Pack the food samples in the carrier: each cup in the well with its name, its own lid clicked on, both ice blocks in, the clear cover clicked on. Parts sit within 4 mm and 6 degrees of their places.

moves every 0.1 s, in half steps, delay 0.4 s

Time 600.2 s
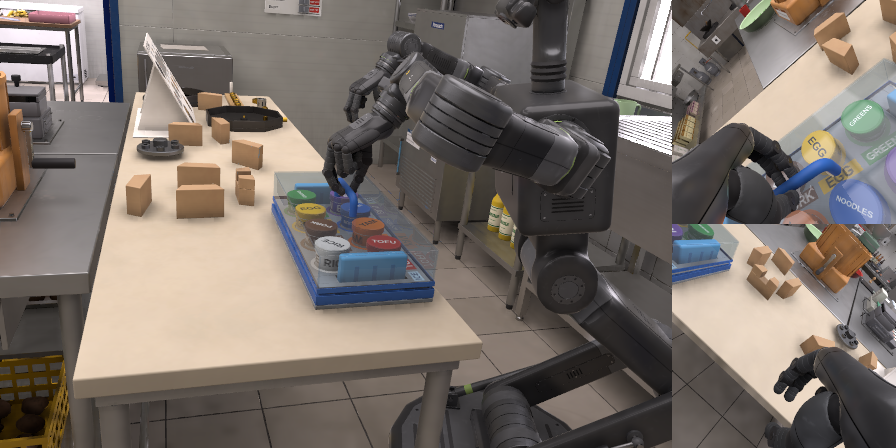C522 R523582634500600500410500456030t515524624i524570625m506570625r490540566l479539560e611558675 L510584500500600498597501526008t515467624i524443625m505443625r490457556l478458551e541538429

L505516498503498499500t500502500i500497500m500497500
L504520497503498499500t500505500i500494500m500492500r500501504l500501503
L503524499t500503500i500494500
L503524499m501495500r500502507l501502506
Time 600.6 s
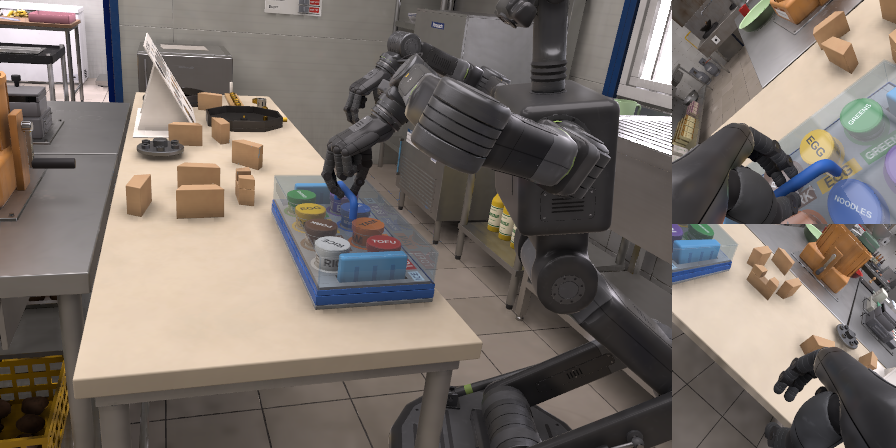C522 R523582634500600500410500456030t515524624i524570625m506570625r490540566l479539560e611558675 L510586500500600498597501526012t515470624i524442625m505442626r490457556l478458551e541538429

L503522499l501501503
L501522498r500499503
L501530498r500500502l500500502
L502530496t501500501r500500502
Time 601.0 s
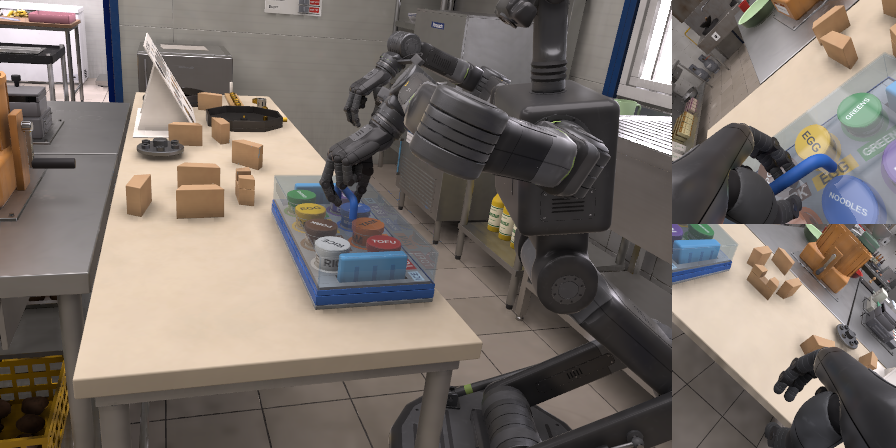C522 R523582634500600500410500456030t515524624i524570625m506570625r490540566l479539560e611558675 L510590500500600499596500527022t515473624i524436625m505435626r490458559l478459553e541541428

L502526496t501497500i499502499m500502499r500501502l501500503
L500508496t502491498i499505499m500505498r500500499l501500500
L500488496t502484496i499509498m500509497r500500497l501500498
L499470497t503481495i499510498m500508498e503478504
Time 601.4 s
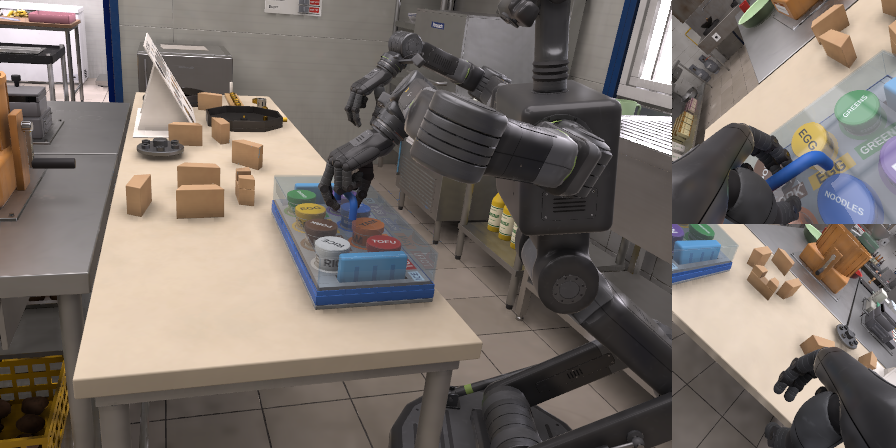C522 R523582634500600500410500456030t515524624i524570625m506570625r490540566l479539560e611558675 L510592501499600500596501528024t514473623i524434625m506434625r490459563l478460556e540542428

L503458499t499508502i500496501m500495502r500500502l500500502e508472502
L503468499t499513504r500500502l500500502
Lt499512503r500500502
Lt500505501r500500501l500500501
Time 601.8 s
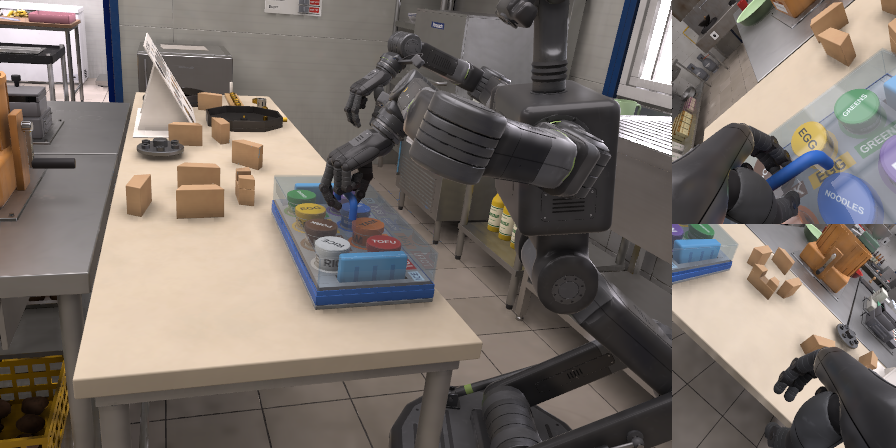C522 R523582634500600500410500456030t515524624i524570625m506570625r490540566l479539560e611559675 L510591500501600500596500527012t516465622i523438624m506438623r490459564l479461558e540542428

L501498498t500501500
L501498498t500498499
Lt500492499i500504500m500505500
L501500498t500494500
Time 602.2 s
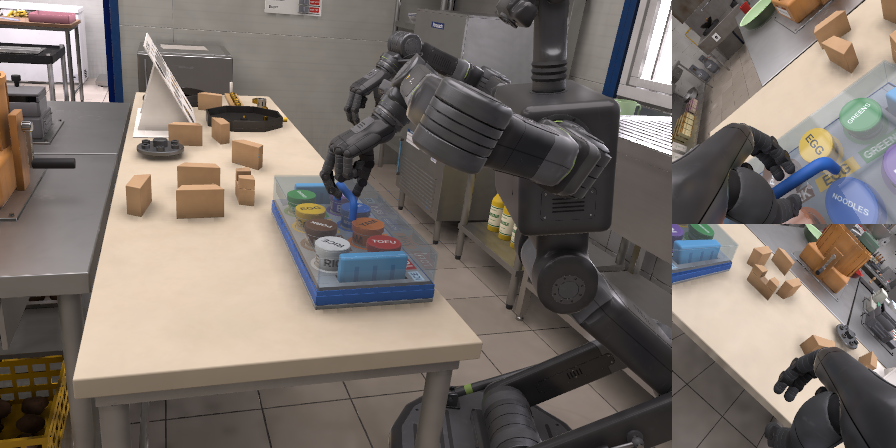C522 R523582634500600500410500456030t515524624i524570625m506570625r490540566l479539560e611558675 L511586501500600499596500527023t515473625i523434625m506434625r490459565l479461559e541538428

Li500504500m500505500
Lt500497500i500504500m500505500
Lt500496500i500504500m500505500
Lt500495500i500505500m500505500
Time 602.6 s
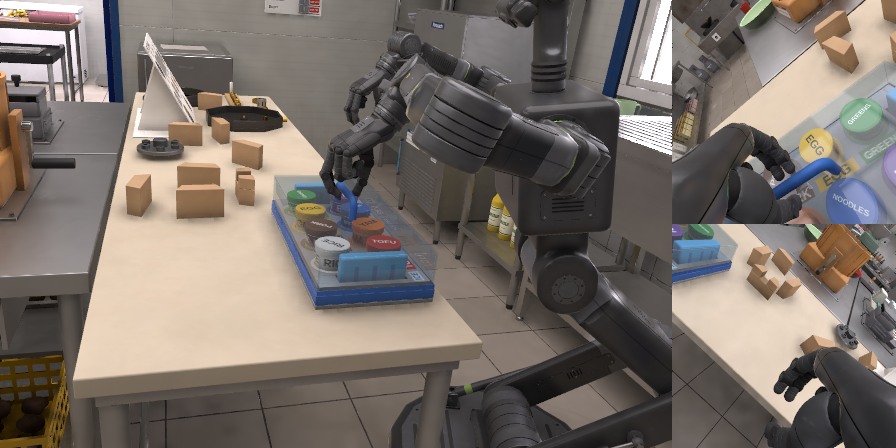C522 R523582634500600500410500456030t515524624i524570625m506570625r490540566l479539560e611558675 L511586501500600499596500527019t515470624i523436625m506436625r490459566l478461559e541538428

Lt500499500i500501500m500501500
Lt501490496i499504498m500505497r500500499l501500499
Lt502481493i499508497m500509495r500500497l501500497
Lt503474489i498512495m499513493
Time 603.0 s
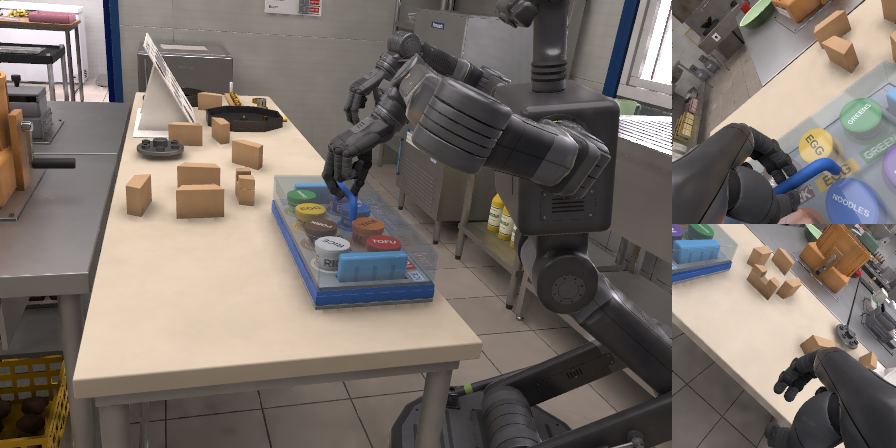C522 R523582634500600500410500456030t515524624i524570625m506570625r490540566l479539560e611558675 L510586501500600499596500527011t515467625i523440626m506441626r490459566l478461559e541538428

L501496498t503476490r500500497
L501492498r500500497l501500498
L501488498l501499498
Lr500500497l500500498
Ll500500498
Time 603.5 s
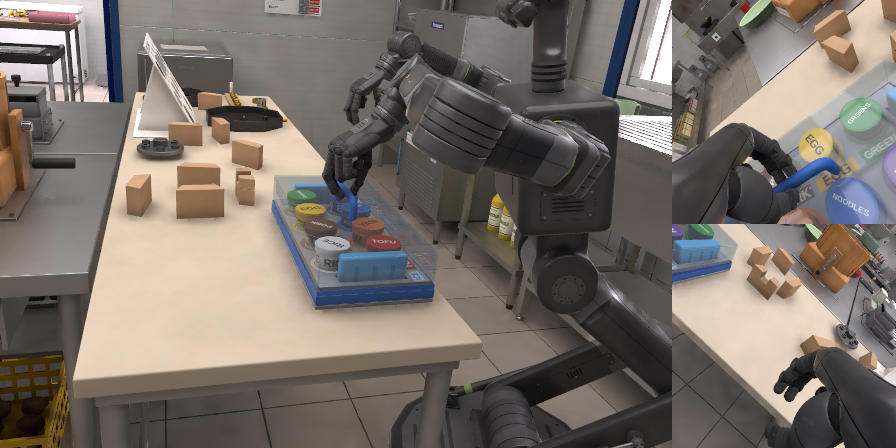C522 R523582634500600500410500456030t515524624i524570625m506570625r490540566l479539560e611558675 L510586501500600499596500527008t515465624i523441625m506441625r490459563l479461557e541538428

Lt503476490r500499497l500500498
hold
L501492498t502482493i499509497m500510496
L501496498t500494498i500503499m500503499r500501501
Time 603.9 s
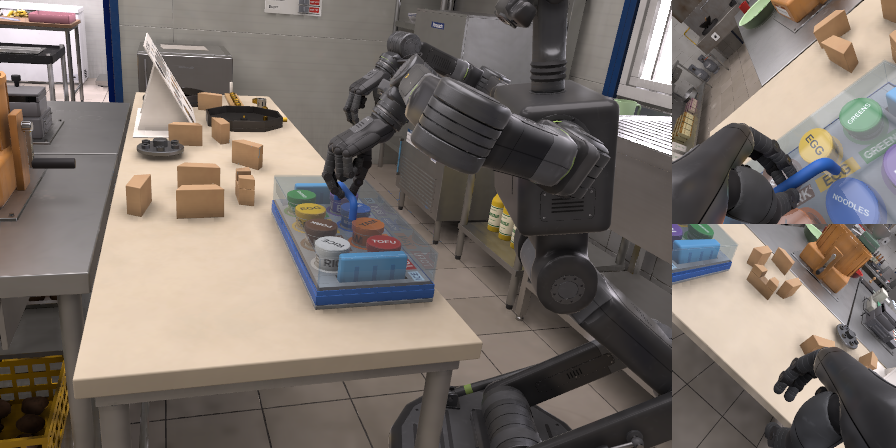C522 R522582634500600500410500456030t515524624i524570625m506570625r490540566l479539560e611558675 L510586501500600499596500527008t515465624i523441625m506441625r490459560l479460554e541538428

L501500498t500501500i500499500m500499500l500500501
Lt500501500i500498500
L503496499t500501500i500498500m500498500
L504480497t500501500i500497500m500497500
L504458497t500505500i500494500m500494500r500500501l500500501
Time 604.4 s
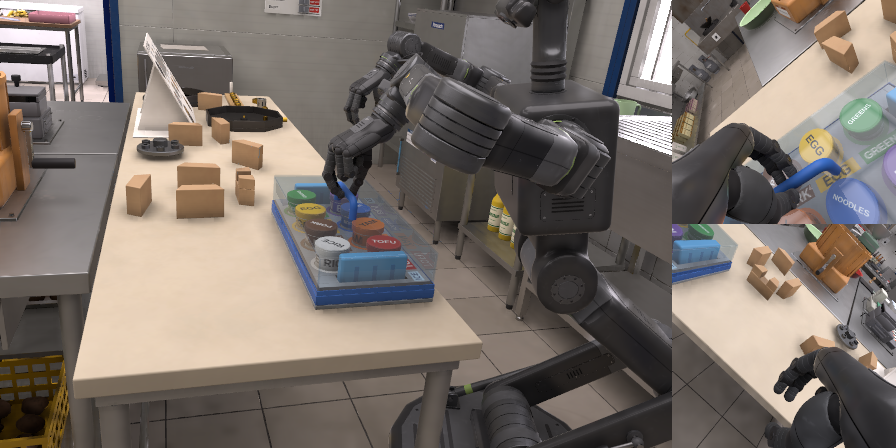C522 R523582634500600500410500456030t515524624i524570625m506570625r490540566l479539560e611558675 L510586501500600499596500527009t515466624i524441625m506441626r490459558l479460553e541538428

L502434496t500511500i500489500m500489500r500500502l500501503
L503420499t500515500i500485500m500485500l500501504
L503416499t500513500i500487500m500487500r500500502l501500504e517454507
L501424498r500500502e524446506
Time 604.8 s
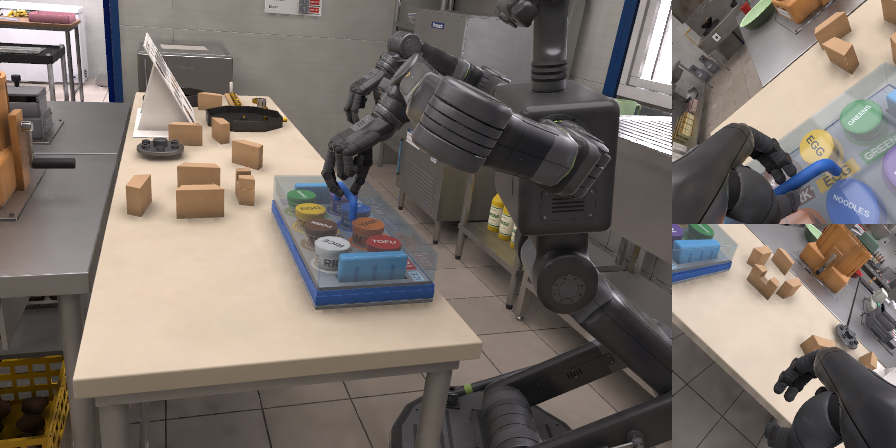C522 R523582634500600500410500456030t515524624i524570625m506570625r490540566l479539560e611558675 L510584501500600500596500527014t515468624i524439625m506439626r490460559l478460553e542538428

L501438498t500504500r500500502e520456504
L501456498r500500502l500500501e512474504
L501476498r500500502
Lr500500502l500500501
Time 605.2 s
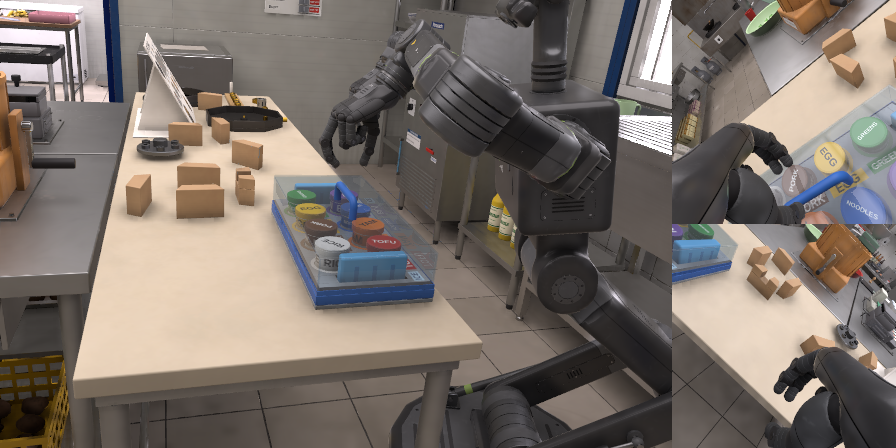C522 R523582634500600500410500456030t515524624i524570625m506570625r490540566l479539560e611558675 L511569501500600500596500527043t515482624i524424625m506424626r490460561l478461557e544531429

Lr500500502
hold
hold
hold
